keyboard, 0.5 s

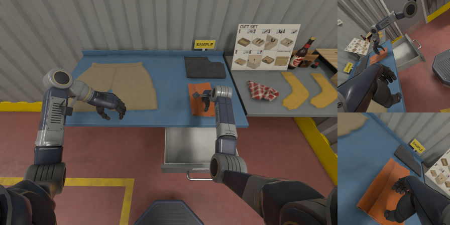R 212 648 548, 1 100 0, 1 0 100, 60, tips 15 9 124, 21 84 126, 4 84 126, -12 85 122, -27 87 109. L -236 513 365, 0 100 0, -98 0 -18, 37, tips 15 -21 124, 21 -72 125, 4 -73 125, -12 -73 122, -27 -75 110. Base. Head 0 53. Camera 1507, 0 80 60, 100 0 0

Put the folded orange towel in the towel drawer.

R> f20 L> x1
